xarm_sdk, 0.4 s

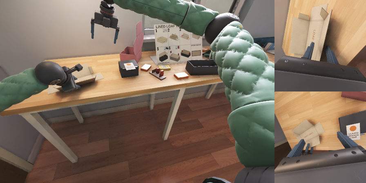R 837 -14 241, 19 27 -94, -2 -96 -28, 109. L 719 178 51, 69 -10 -71, -72 -20 -67, 40. Base. Camera 145 -21 412, 74 -20 -64, -26 -97 0
right.set_servo_cartesian([836.8, -14.3, 241.1, -163.4, -10.3, -4.1])
right.set_gripper_position(846)
left.set_servo_cartesian([718.6, 178.0, 50.8, -136.9, -12.3, -85.4])
left.set_gripper_position(309)
base.move(0.0, 0.0, 0.0)

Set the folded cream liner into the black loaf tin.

right.set_servo_cartesian([836.0, -14.2, 241.8, -163.4, -10.3, -4.1])
left.set_servo_cartesian([718.9, 177.7, 50.3, -136.8, -12.4, -85.4])
left.set_gripper_position(286)
